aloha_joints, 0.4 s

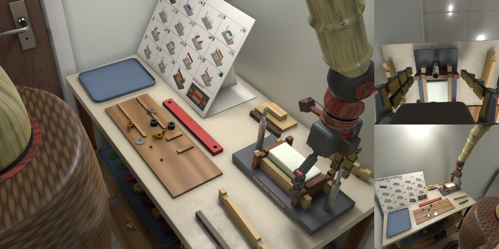R joints 10 43 33 76 0 28 71, 635 -111 67, 0 0 -100, -99 -15 0, 124. Torso joints 404. Camera 140 -510 732, 32 69 -66, 91 -42 0
[0.181, 0.743, 0.583, 1.327, -0.005, 0.482, 1.244, 0.94, 0.404]

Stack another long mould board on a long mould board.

[0.181, 0.628, 0.564, 1.394, -0.005, 0.552, 1.244, 0.64, 0.404]
